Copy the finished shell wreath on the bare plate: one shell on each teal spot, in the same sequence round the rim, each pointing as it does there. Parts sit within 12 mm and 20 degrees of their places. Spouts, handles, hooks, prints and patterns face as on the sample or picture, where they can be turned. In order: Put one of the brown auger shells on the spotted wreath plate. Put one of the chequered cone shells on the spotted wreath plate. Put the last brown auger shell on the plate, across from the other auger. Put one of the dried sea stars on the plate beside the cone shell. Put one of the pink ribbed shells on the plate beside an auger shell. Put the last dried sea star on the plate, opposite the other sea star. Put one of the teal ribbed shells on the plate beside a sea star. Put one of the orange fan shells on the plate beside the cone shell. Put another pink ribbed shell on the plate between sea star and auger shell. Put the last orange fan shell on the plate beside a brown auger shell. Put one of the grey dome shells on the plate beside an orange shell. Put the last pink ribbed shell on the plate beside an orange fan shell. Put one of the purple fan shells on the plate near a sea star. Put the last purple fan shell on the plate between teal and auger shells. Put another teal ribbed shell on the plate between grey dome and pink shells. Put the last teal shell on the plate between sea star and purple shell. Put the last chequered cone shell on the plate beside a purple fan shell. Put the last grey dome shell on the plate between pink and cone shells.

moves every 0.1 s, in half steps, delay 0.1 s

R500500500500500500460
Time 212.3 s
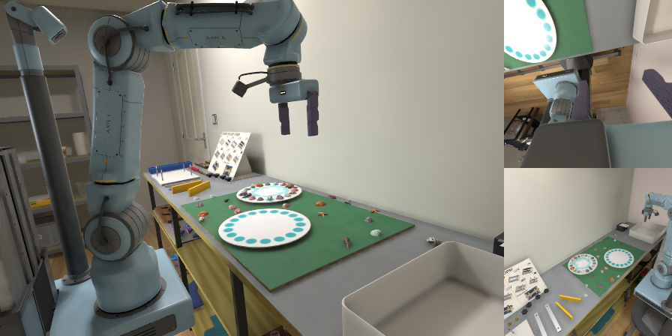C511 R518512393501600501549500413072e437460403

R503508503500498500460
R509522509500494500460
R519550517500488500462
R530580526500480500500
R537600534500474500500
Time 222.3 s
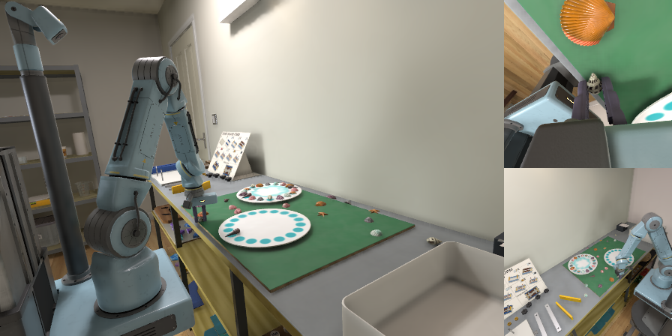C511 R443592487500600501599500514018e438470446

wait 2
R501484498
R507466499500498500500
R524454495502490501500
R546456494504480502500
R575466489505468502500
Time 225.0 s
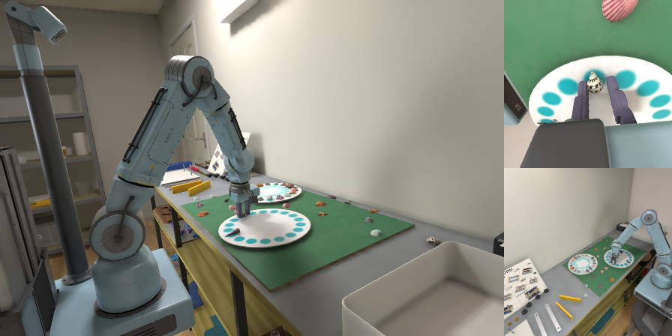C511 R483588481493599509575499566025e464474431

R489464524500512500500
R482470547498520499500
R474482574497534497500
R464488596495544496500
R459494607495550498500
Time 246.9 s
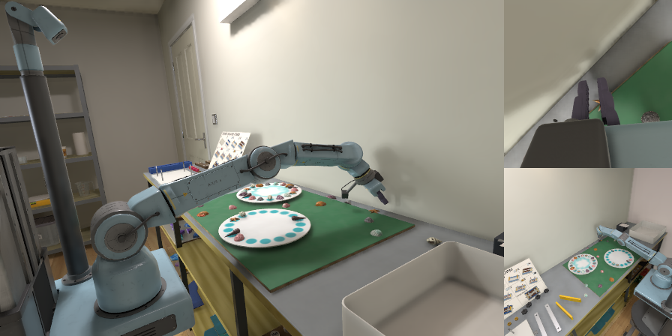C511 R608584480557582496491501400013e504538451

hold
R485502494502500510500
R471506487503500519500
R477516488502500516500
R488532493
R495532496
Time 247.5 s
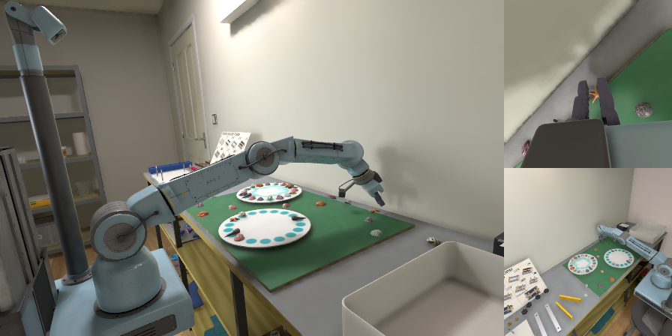C511 R604586478550587497491502400013e503535450

R498516499
hold
R500504500
R500500500499500502487
hold
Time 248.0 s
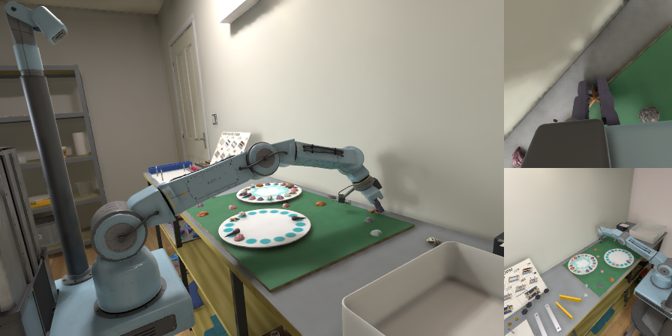C511 R604591477549587497490502400013e503535451

hold
hold
hold
hold
hold
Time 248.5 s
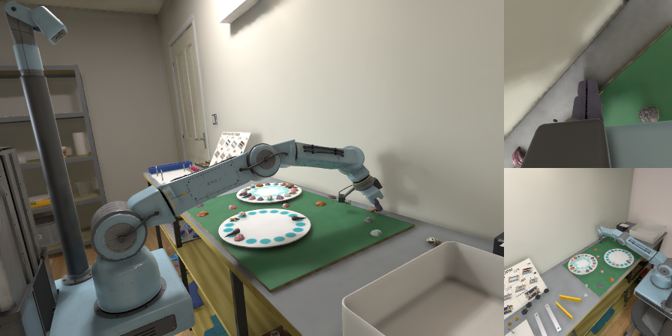C511 R604591477548587496490501400000e503536451

hold
R498484499
R495468498500496500500
R480458496500486500500
R466460492500476500500
R455464489500468500500
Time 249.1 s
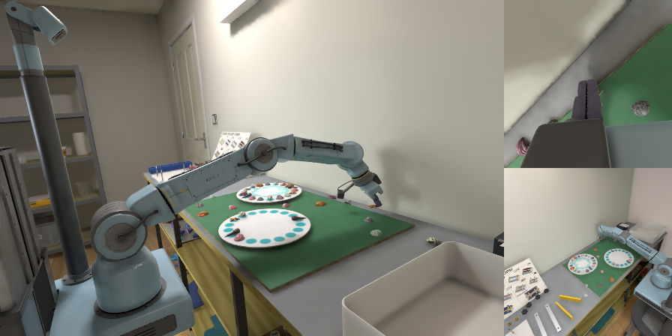C511 R602585477549587499495501400000e501529450

R445480487500460500500
R439488484500456500500
R433490484500454500500
R420494478499442502500
R403496472501430503500
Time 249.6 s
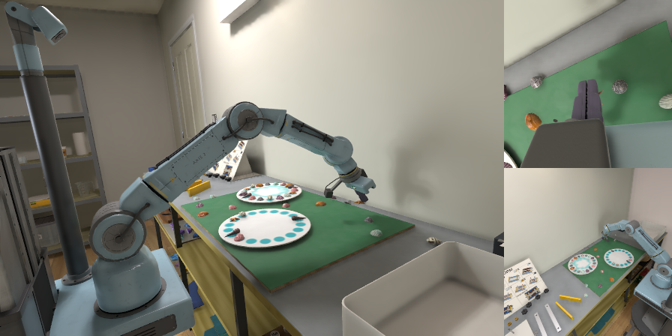C511 R587579473547587516531501405000e493503439

R397496470502426501500
R397498470502424501500
R397500466499424502500
R397502461499424502500
R392504461501420503500
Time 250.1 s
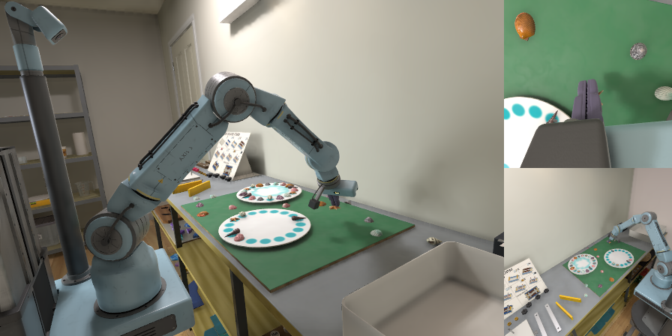C511 R560578465527587541584499446000e489489407

R392508457501416503500
R395512456501418503500
R409522460501428503500
R428532466501442503500
R455534478501462503500
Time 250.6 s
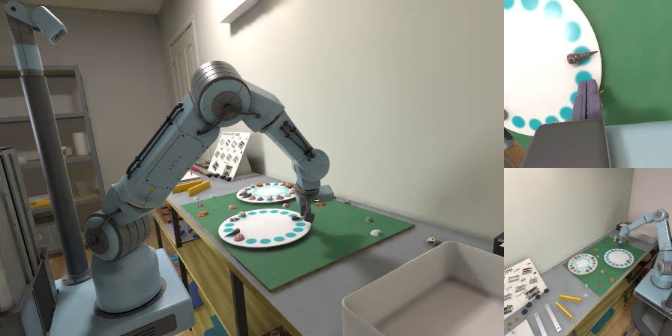C511 R532581454494587548599498516000e487490383

R478528490499482502500
R493520495
R499512497
R501506498
R500504500499500502500
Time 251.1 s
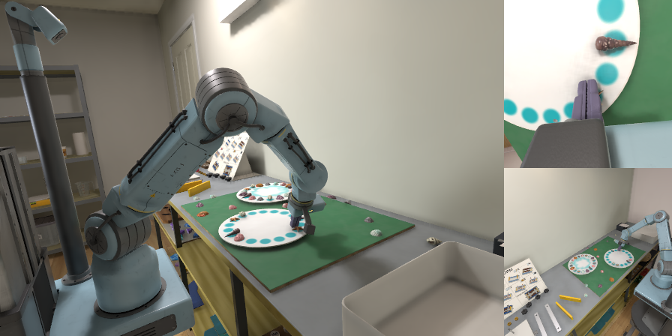C511 R525587451484587546594499534000e489494379

hold
hold
R500500500500500500500
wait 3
R500500500500500500510
R500500500500500500503
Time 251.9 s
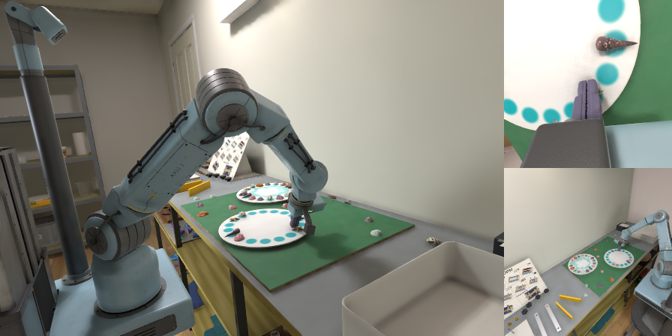C511 R525587451484587546594500534000e489494379

hold
hold
hold
hold
R503486499500502500500
R505472498498504499500
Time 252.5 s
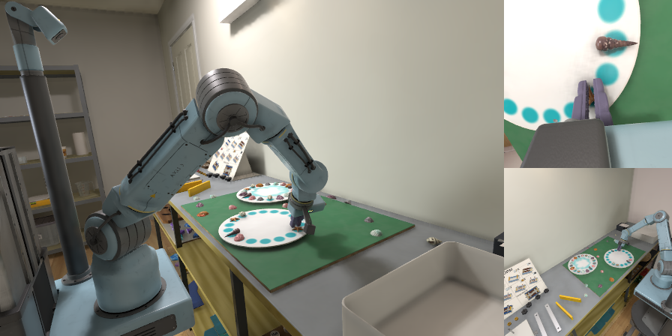C511 R525587451484587546594500534008e489494379

R519468495495512498500
R541474492488522497530
R567482488482536496500
R586490483477548497500
R599496478472554499500
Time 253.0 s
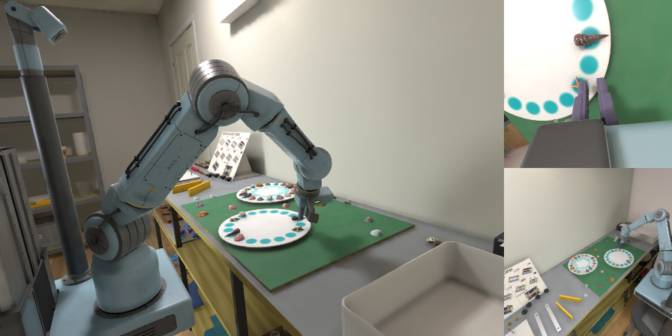C511 R534580449493591541598500518018e486489385

R604498474471556500500
R604502474471558502500
R604506472471558507500
R598512476474554508500
R592516475476550509500
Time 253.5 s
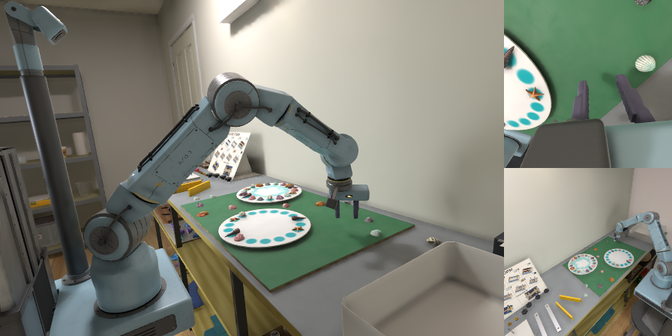C511 R561580443505598517594501466038e493493404

R570522481481540509500
R550526487488528508500
R527522492494516504500
R511514496
hold
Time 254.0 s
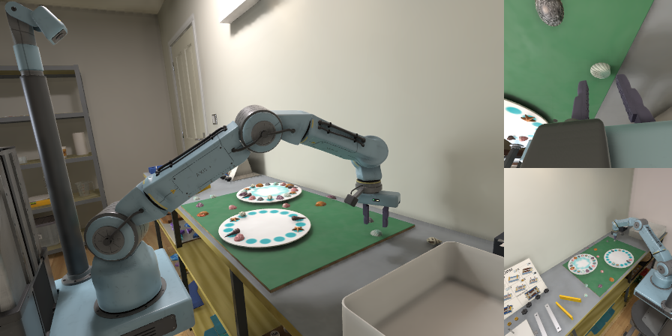C511 R578585438501600502579500438038e504509415

hold
hold
hold
R501518503500506500500
R501532503499514502500
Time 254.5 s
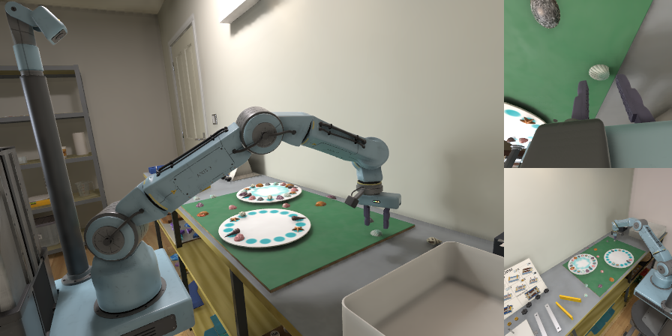C511 R578586438501600501578500437038e504510415

R501530503
R500516500
R498508499
R500504500
hold
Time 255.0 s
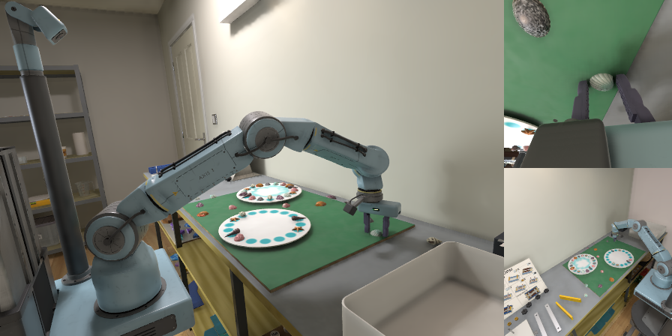C511 R578592439500600501574501433038e505512416

R500500500500500500485
hold
hold
hold
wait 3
R500500500500500500490
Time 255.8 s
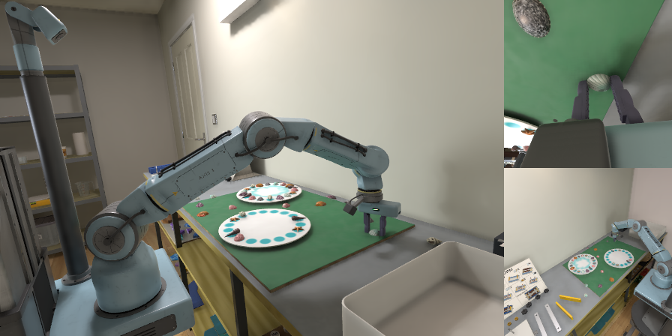C511 R578592439500600501574501433030e505513416

hold
hold
hold
hold
R498484499
R493466501
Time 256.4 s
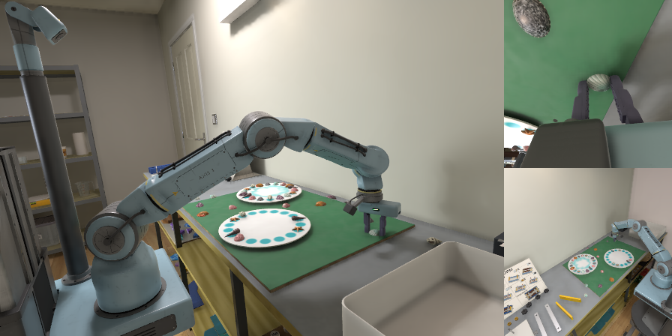C511 R578591439500600501574501433030e505513416

R475454507500496500500
R453454512500490500500
R426462520500484500500
R403474527500480500500
R389484529500476500500
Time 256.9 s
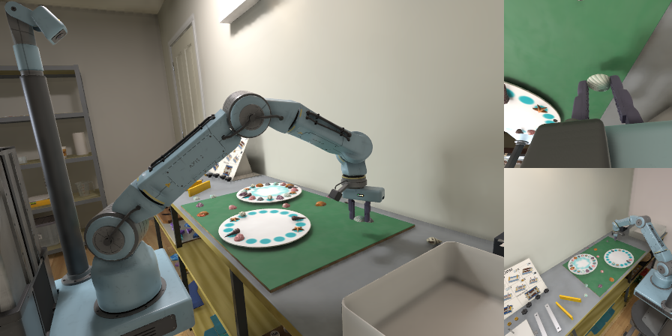C511 R566581442500600501580500440030e497500415

R384490530500476500500
R381492531500476500500
R381494531499476502500
R381496531499476502500
R383498532499474502500
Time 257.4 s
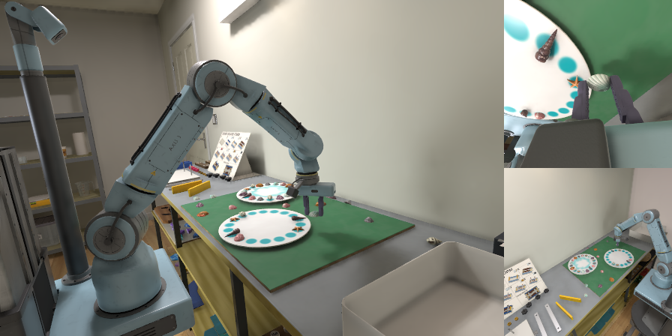C511 R534578450501600501591500459030e479481415

R383500532500474500500
R384502530500476500500
R381504531500476500500
R383506532499476502500
R386512531499476502500
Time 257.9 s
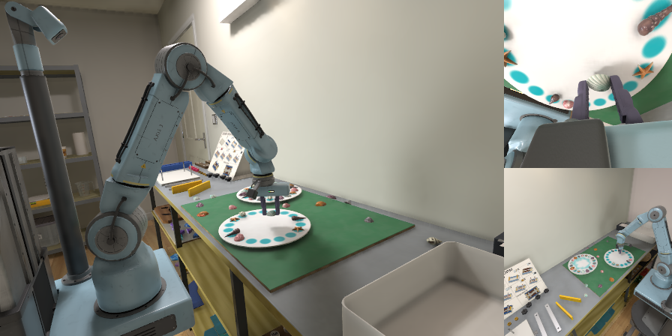C511 R502579458501600501598499482030e462470418

R386516531502476501500
R394524527502478501500
R406530524500480500500
R433532518499486502500
R458526512499492502500
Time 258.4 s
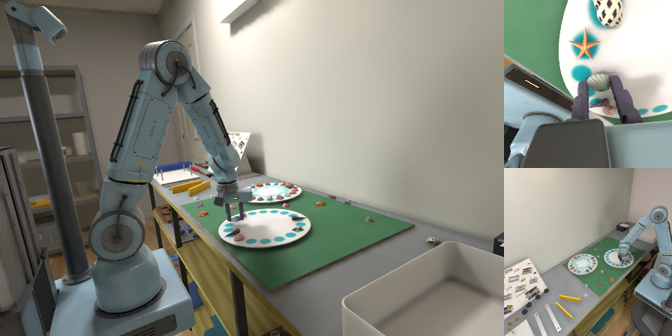C511 R474585466501600501600499502030e452467424

R482518505500496500500
R495512502
hold
R500502500
hold
hold
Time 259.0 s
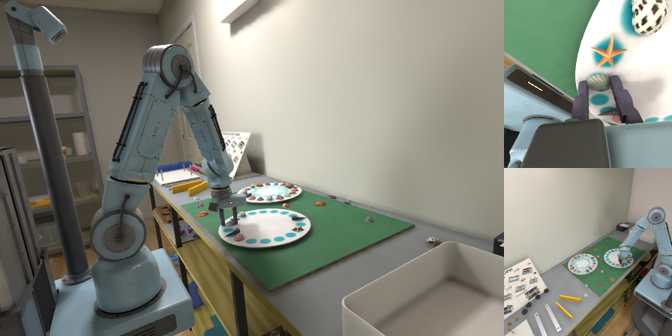C511 R470589466501600501600499505030e453468427

R500500500500500500510
R500500500500500500507
hold
hold
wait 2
R499484502
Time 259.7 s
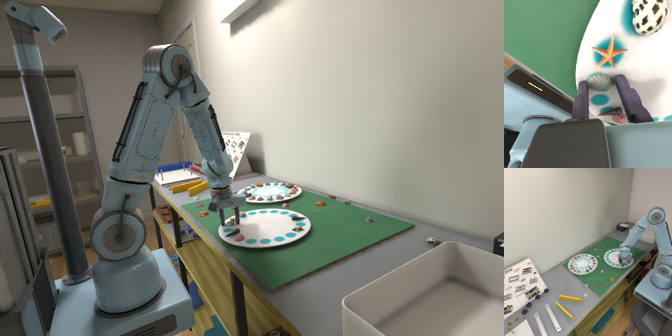C511 R470589466501600501600499505037e453468427

R496468505
R486466516e481488483
R475472531500498500517
R461482548
R447490562
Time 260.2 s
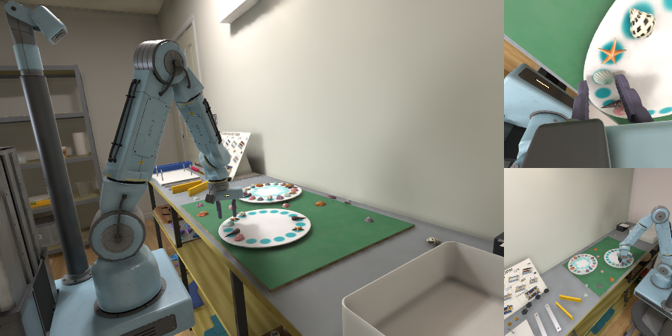C511 R467582470501600501600499505037e449466425

R438496571
R436496575
R436500575
R436504575500498500500
R440510572
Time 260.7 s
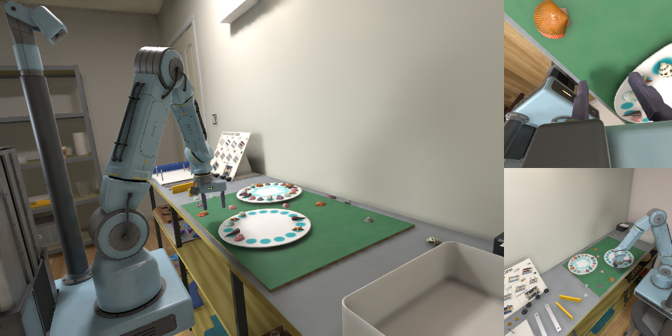C511 R451580488500600501600500505054e445467436

R444516567
R458520551
R469522535
R486518518
R495512507
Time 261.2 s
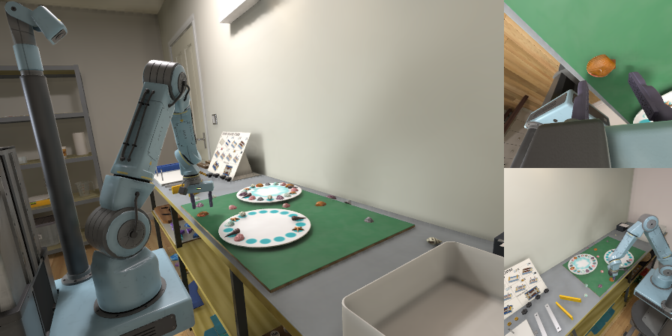C511 R438585504500600500600500506054e443473450

hold
hold
hold
R501518498
R500532496
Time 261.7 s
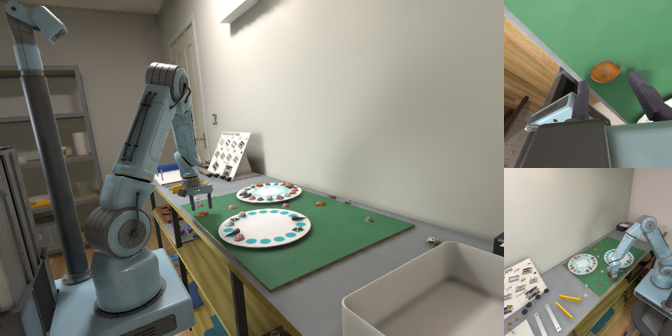C511 R437587505500600501600500506054e444474451

R501530498499498502500
R500518500
R494508499
R486502498
R475502498
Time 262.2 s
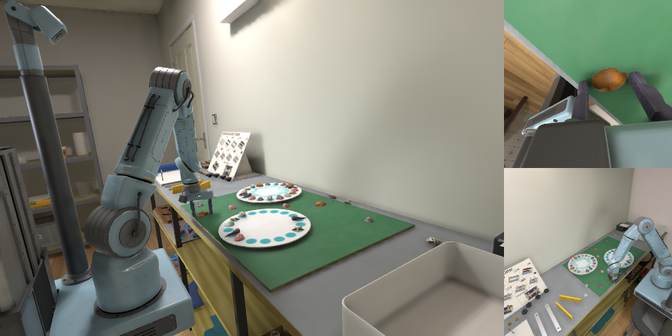C511 R436592504500600500600500507054e445476455

R468502499
R474502499
R485502500
R494502499
hold
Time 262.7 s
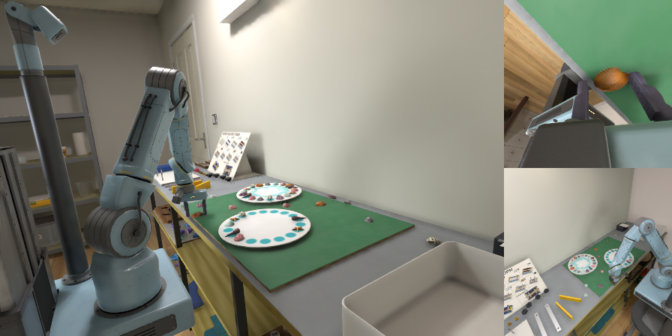C511 R431592504500600500600500507055e441476456

hold
hold
R500502491500476500500
R501502483501454498500
R505504489502466490500
R509506500505488485500
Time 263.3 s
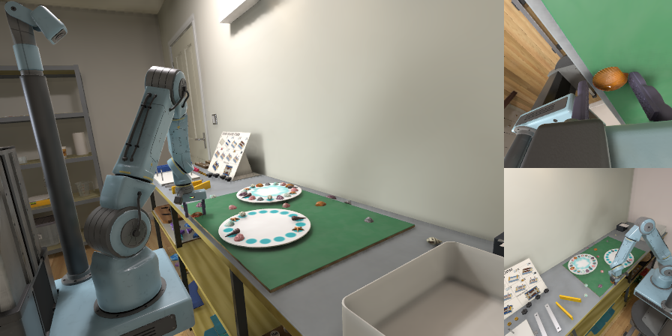C511 R431592502501600501597499524054e442475455

R505506504503498488500
R502504501502500495485
hold
hold
R500502500
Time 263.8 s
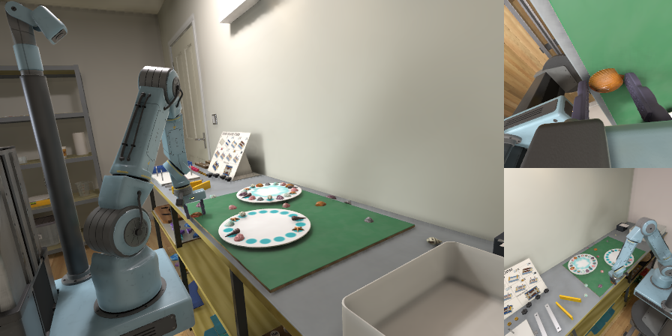C511 R432593502509599504595490529047e437474456

hold
hold
R503486499499500502490
R507468499499504502500
R523456497499518502500
R544452493499532502500
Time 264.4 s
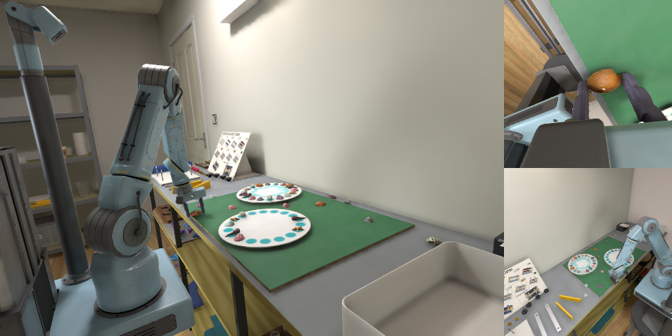C511 R432590502509600504596491528046e437473453

R572458490500550504500
R595466487500566504500
R609482487499576506500
R616494486499578506500
R621504483502580505500
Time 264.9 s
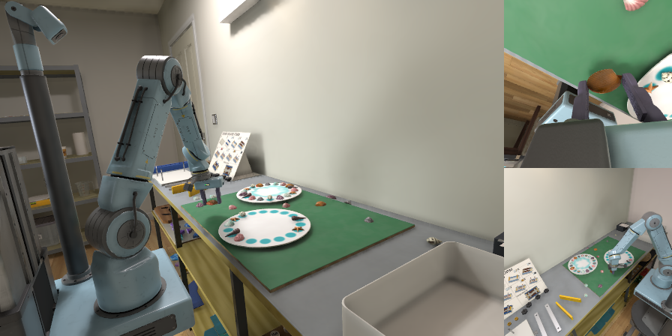C511 R453580499505600500597495477046e443470444

R621512483503580503500
R613522482504574502500
R599530485504564502500
R573530488504546502500
R544526493502528501500
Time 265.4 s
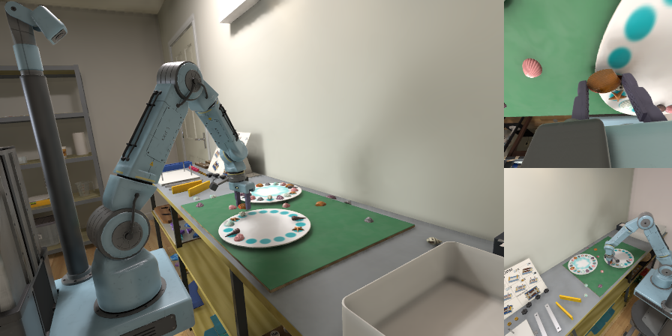C511 R484584495500600500559500419046e456475445

R521518496500514500500
R509512500
R500506500
hold
hold
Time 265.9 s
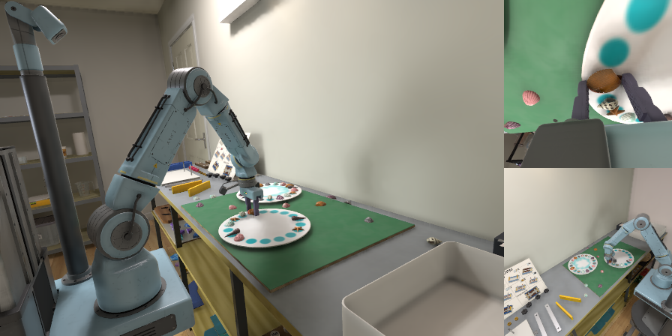C511 R490589494500600501548501412046e460478446

R498502499500500500510
R498502499500500500507
hold
hold
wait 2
R499484502
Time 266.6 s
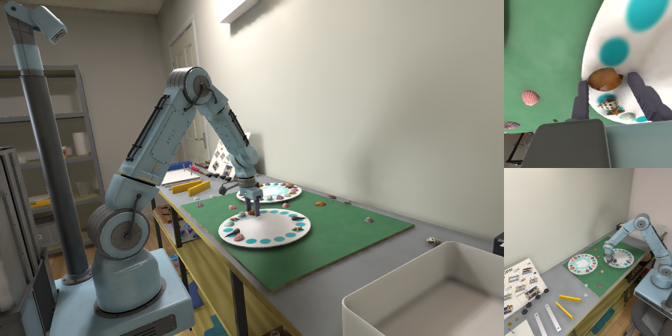C511 R490589494500600501548501412053e460478446

R496468505500496500500
R488464512500486500500
R477472523500474500486
R463484538500458500500
R454492550500446500500
